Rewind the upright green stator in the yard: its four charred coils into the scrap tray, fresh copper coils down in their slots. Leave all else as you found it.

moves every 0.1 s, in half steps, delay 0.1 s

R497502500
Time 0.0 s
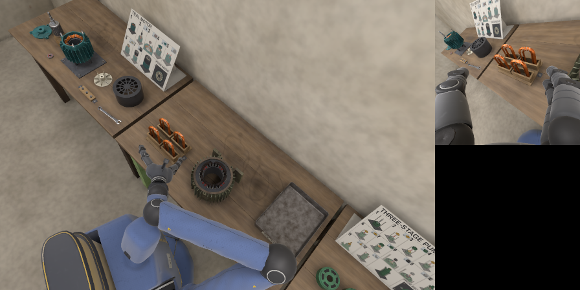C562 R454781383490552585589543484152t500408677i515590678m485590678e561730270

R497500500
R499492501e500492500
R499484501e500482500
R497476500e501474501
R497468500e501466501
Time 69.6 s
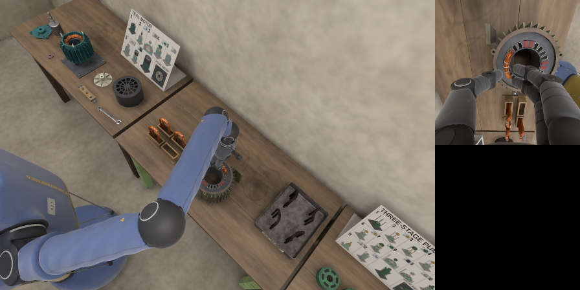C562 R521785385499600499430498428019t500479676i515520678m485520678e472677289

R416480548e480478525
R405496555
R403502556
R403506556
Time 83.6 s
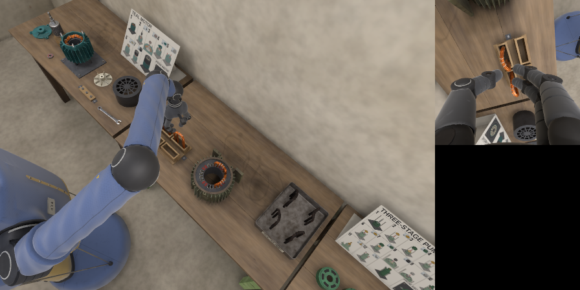C562 R464786431499600499413499451020t500478677i515520678m485521678e452667325

R431516573503458499500e460502568
R437526567503464499500e468510563
R454542551502472501500
R469552533502482501500
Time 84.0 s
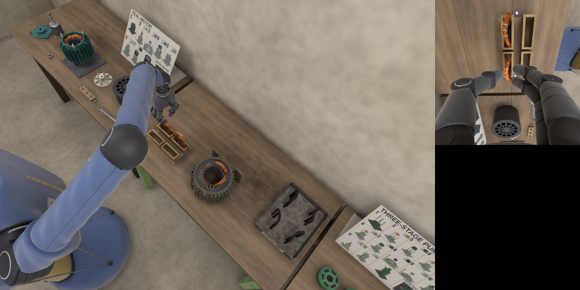C562 R452791444500600499429499429020t500478677i515520678m485521678e445668338

R486546514502492501500
R494532504
R498516499
hold
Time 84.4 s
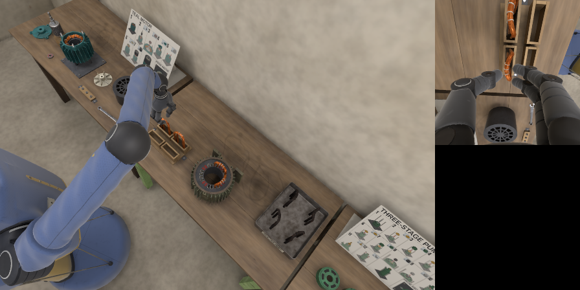C562 R450799446500600499432499427020t500478677i515520678m485521678e446672341

hold
hold
hold
R501510498
R503520499
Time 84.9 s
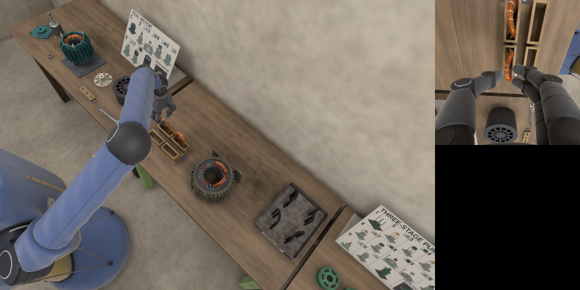C562 R450799446500600500432500427020t500478677i515520678m485521678e447673341

R504532499501500498500
R504538499
R503536499
R501526498
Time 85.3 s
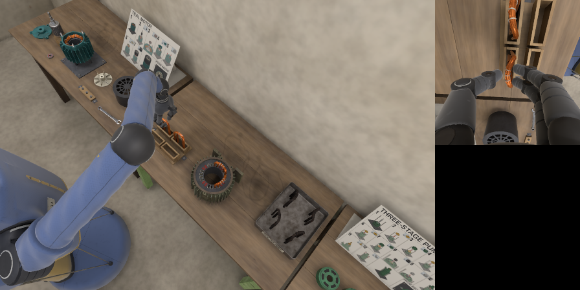C562 R452806446500600500432500427020t500478677i515520678m485521678e449676342

R498512499
hold
hold
Rt500504500i500496500m500496500
Rt500505500i500495500m500495500
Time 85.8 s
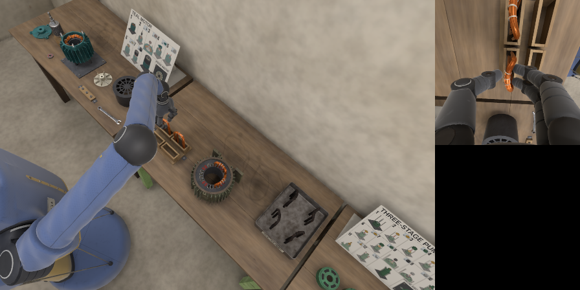C562 R452808446500600500432500427020t500478677i515520678m485521678e450677343

Rt500505500i500495500m500495500
Rt500501500i500499500m500495500
Rt500499500m500498500
Rt500508497i500493498m500495498
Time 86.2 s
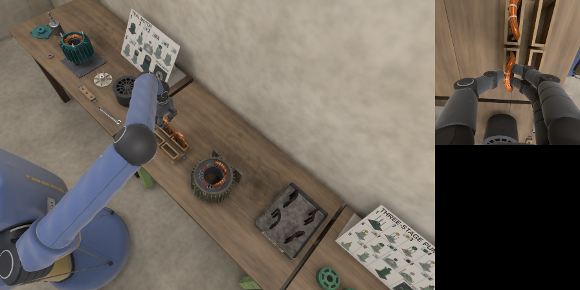C562 R452808446500600500432500427013t500481677i515517679m485516679e450677343

Rt500516493i500488495m500490495
Rt500517493i500488495m500490495
Rt500514494m500490496
Rt500514494
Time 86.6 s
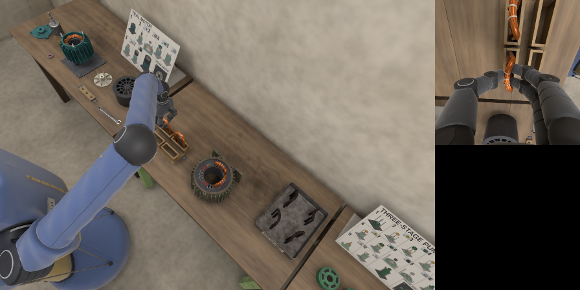C562 R452808446500600500432500427009t500483676i515516678m485515678e450677343

Ri500488495m500489496
Rt500515494
hold
R498498499t500516493i500487495m500488495
R498488499
R498474499i500486495m500487495
R498450499t500517493e482472491
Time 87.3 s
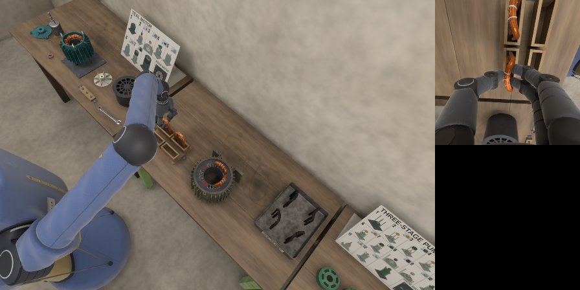C562 R452805446500600500432500427009t500484676i515516678m485515678e449676342

R498428499e475460487
R498406499t500518492i500485494m500486494e468452482
R500396500499498502500t500519492i500484493m500485494e464450481
R505396493499494502500e463450478
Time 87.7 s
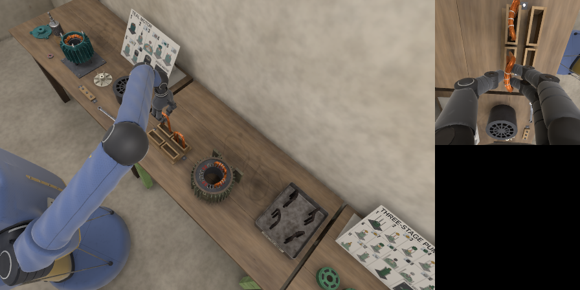C562 R452788446500600500432500427009t500484676i515516678m485515678e443666338

R512402485500488500500e463450472
R526420465500476500500e472452460
R541436447500462500500
R554456433500452500500
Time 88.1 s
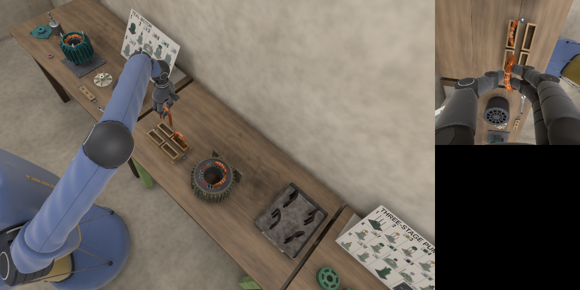C562 R457770439500600501445500416009t500484676i515516678m485515678e437656329

R557474427498448499500
R558488428498448499500
R557490425498448499500e510480444
R558492423498448499500e524492441
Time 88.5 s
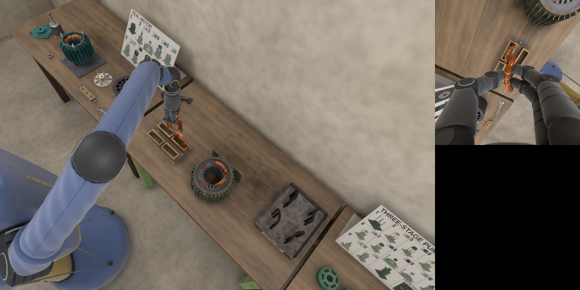C562 R470766424500600500480500402009t500484676i515516678m485515678e438650317

R559492426500448500500e537506439
R558494428498448499500e549518437
R558492428498448499500e551524438
R556492429498448499500e544520439
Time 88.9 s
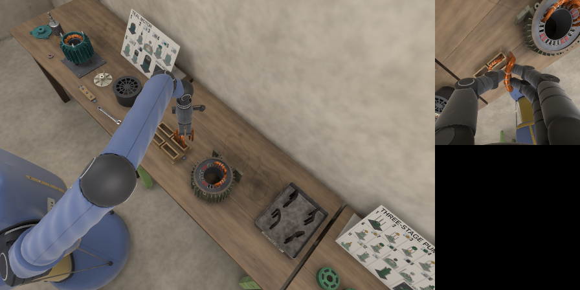C562 R484765407500600501522501402009t500484676i515516678m485515678e447653302

R557492427498446499500e534516442
R557492427498446499500e533516444
R556494429498448499500e533520446
R555500431498450499500e529520449
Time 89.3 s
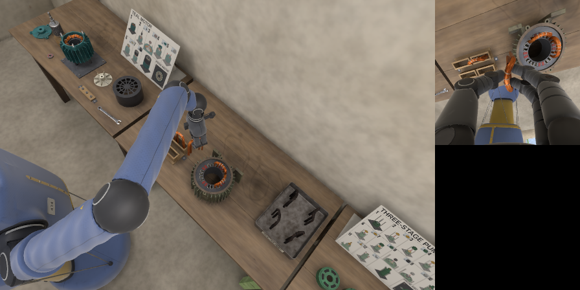C562 R495764393499600501553501415009t500484676i515516678m485515678e455656289

R549508437498454499500
R536526454498466499500
R520540473499480497500e526524482
R506540489499490497500e534536489
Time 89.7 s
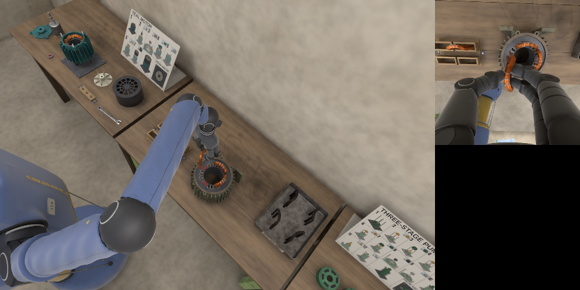C562 R503770383500600500573500432009t500484676i515516678m485515678e459660282

R499530496e528532493
R497514501
hold
hold
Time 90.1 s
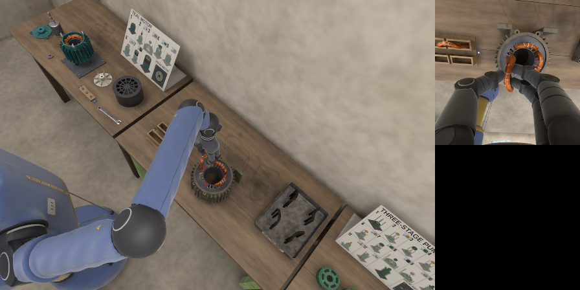C562 R504773383500600500574500432009t500484676i515516678m485515678e463664281

hold
R497508501500504500500
R499518502498506499500
R501524503499504497500
R501524503499504497500
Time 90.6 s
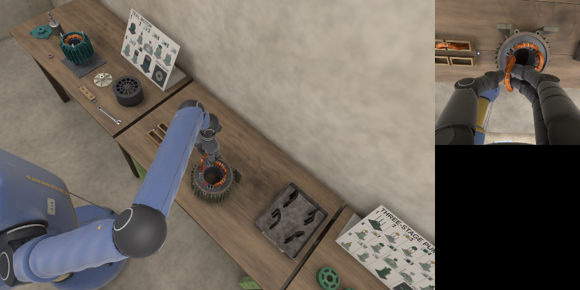C562 R504775383500600499572499431009t500484676i515516678m485515678e464665282

R497522501
R497522501
R497522501
R497522501
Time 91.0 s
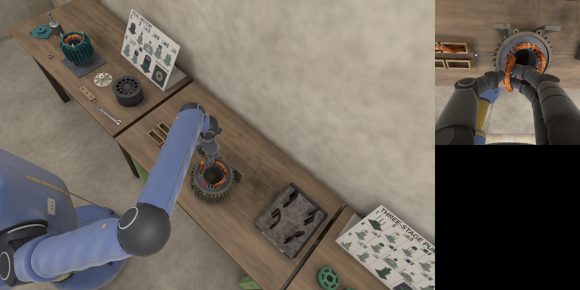C562 R504780383501600499571499430009t500484676i515516678m485515678e466668282

R497528501
R497538501
R497552501
R497560501
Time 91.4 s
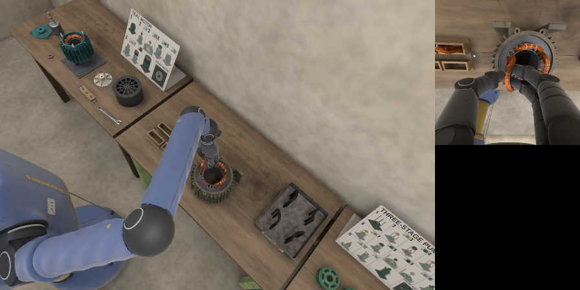C562 R504787383501600499571499430009t500484676i515516678m485515678e469672283

R498558499e532542499
R496550499e537550492
R496536501e528540493
R497524501
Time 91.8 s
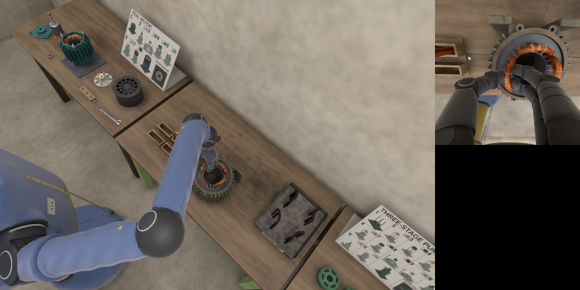C562 R504799383501600499571499430009t500484676i515516678m485515678e475680282

R497510501
hold
R497502501
hold
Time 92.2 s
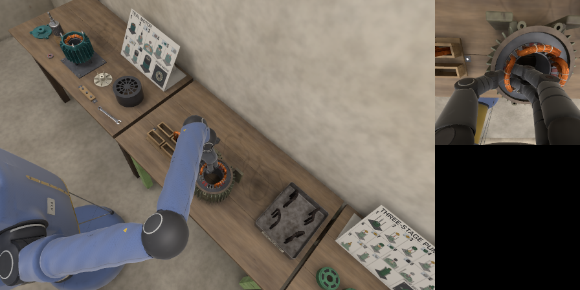C562 R504800383501600499571499430011t500483677i515517678m485516678e476681282

Rt500514494i500487495m500488495
Rt500505499i500496499m500496499
Rt500499500i500501500m500501500
Rt500498500i500502500m500502500
R497504501t500497500i500503500m500503500
Rt500497500i500503500m500503500
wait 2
